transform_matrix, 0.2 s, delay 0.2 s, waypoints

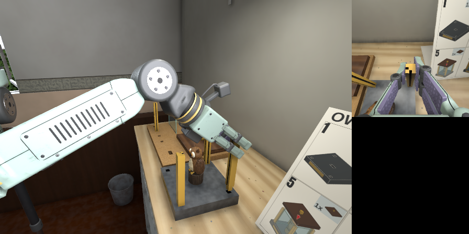R 887 -192 170, 76 13 -64, 16 -99 0, 14. Base. Camera 705 -533 378, 11 93 -35, 99 -12 -1
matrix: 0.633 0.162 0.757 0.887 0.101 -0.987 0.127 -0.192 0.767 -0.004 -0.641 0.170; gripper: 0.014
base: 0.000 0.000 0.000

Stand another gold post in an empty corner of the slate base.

matrix: 0.634 0.161 0.756 0.887 0.100 -0.987 0.126 -0.191 0.766 -0.005 -0.642 0.166; gripper: 0.007
